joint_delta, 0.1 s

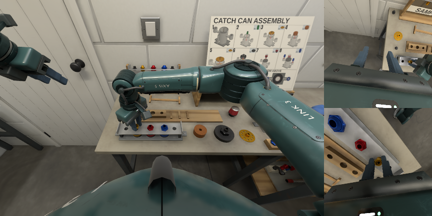R joints 89 -4 -97 81 -90 83 -153, 404 105 67, -1 0 -100, -85 53 1, 20. L joints 77 78 -50 120 -96 91 34, 442 347 263, 49 -4 -87, -10 -100 -1, 50. Torso joints 404. Base. Head 0 46. Camera 110 0 474, 70 0 -72, 0 -100 0

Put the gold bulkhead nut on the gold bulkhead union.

R496500497499497496500480 B500500500 E499500
